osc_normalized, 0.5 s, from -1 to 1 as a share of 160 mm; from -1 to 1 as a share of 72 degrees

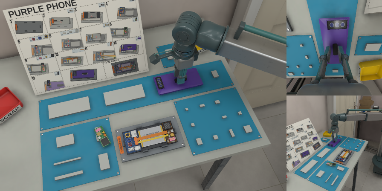R 780 -537 40, 2 0 -100, 0 -100 0, 22. Base. Camera 1011 -22 813, -10 -52 -85, -97 24 -4

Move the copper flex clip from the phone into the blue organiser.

[0.449, 0.427, 0.050, 0.000, -0.305, 0.003, 0.30, 0.000, 0.000, 0.000]
